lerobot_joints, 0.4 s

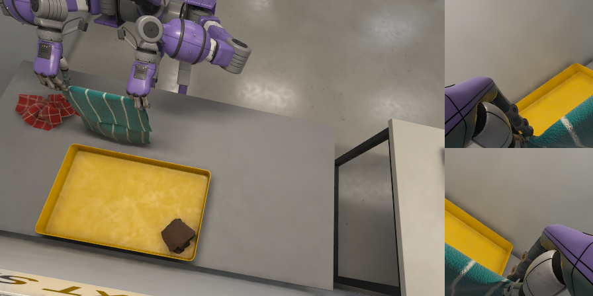R joints 152 43 -76 103 76 -93 57, 557 -139 1136, 17 0 -99, 99 2 17, 0, tips 21 34 125, 23 51 126, 6 47 125, -13 47 121. L joints 151 37 -75 103 74 -96 64, 553 99 1136, 17 0 -98, -98 -1 -17, 0, tips 11 -37 125, 26 -47 125, 5 -53 126, -13 -47 122. Torso joints 290. Base. Camera 942 351 1882, -37 4 -93, -19 97 12
{"right_j1.pos": 151.8, "right_j2.pos": 43.1, "right_j3.pos": -76.0, "right_j4.pos": 103.0, "right_j5.pos": 76.4, "right_j6.pos": -92.7, "right_j7.pos": 57.1, "right_grip.pos": 0, "right_thumb_x.pos": 21.5, "right_thumb_y.pos": 34.2, "right_thumb_z.pos": 124.6, "right_index_x.pos": 22.9, "right_index_y.pos": 50.6, "right_index_z.pos": 125.8, "right_middle_x.pos": 6.1, "right_middle_y.pos": 46.5, "right_middle_z.pos": 125.4, "right_ring_x.pos": -12.7, "right_ring_y.pos": 47.0, "right_ring_z.pos": 121.4, "left_j1.pos": 151.3, "left_j2.pos": 36.6, "left_j3.pos": -75.0, "left_j4.pos": 102.7, "left_j5.pos": 74.1, "left_j6.pos": -96.2, "left_j7.pos": 63.6, "left_grip.pos": 0, "left_thumb_x.pos": 11.3, "left_thumb_y.pos": -36.5, "left_thumb_z.pos": 125.3, "left_index_x.pos": 26.1, "left_index_y.pos": -46.8, "left_index_z.pos": 124.5, "left_middle_x.pos": 5.0, "left_middle_y.pos": -52.9, "left_middle_z.pos": 126.2, "left_ring_x.pos": -12.6, "left_ring_y.pos": -46.5, "left_ring_z.pos": 121.8, "t1.pos": 290.5, "forward.pos": 0.0, "left.pos": 0.0, "turn_left.pos": 0.0}

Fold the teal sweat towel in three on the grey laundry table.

{"right_j1.pos": 147.9, "right_j2.pos": 48.1, "right_j3.pos": -76.9, "right_j4.pos": 115.4, "right_j5.pos": 87.8, "right_j6.pos": -96.8, "right_j7.pos": 64.1, "right_grip.pos": 0, "right_thumb_x.pos": 18.2, "right_thumb_y.pos": 61.4, "right_thumb_z.pos": 113.5, "right_index_x.pos": 19.2, "right_index_y.pos": 34.3, "right_index_z.pos": 118.8, "right_middle_x.pos": 4.5, "right_middle_y.pos": 40.2, "right_middle_z.pos": 120.8, "right_ring_x.pos": -12.6, "right_ring_y.pos": 46.4, "right_ring_z.pos": 121.4, "left_j1.pos": 147.0, "left_j2.pos": 41.5, "left_j3.pos": -75.3, "left_j4.pos": 115.1, "left_j5.pos": 86.4, "left_j6.pos": -100.0, "left_j7.pos": 71.7, "left_grip.pos": 0, "left_thumb_x.pos": 17.6, "left_thumb_y.pos": -66.4, "left_thumb_z.pos": 112.9, "left_index_x.pos": 19.4, "left_index_y.pos": -34.7, "left_index_z.pos": 119.1, "left_middle_x.pos": 5.0, "left_middle_y.pos": -42.6, "left_middle_z.pos": 121.1, "left_ring_x.pos": -12.6, "left_ring_y.pos": -46.5, "left_ring_z.pos": 121.8, "t1.pos": 290.9, "forward.pos": 0.0, "left.pos": 0.1, "turn_left.pos": 0.0}
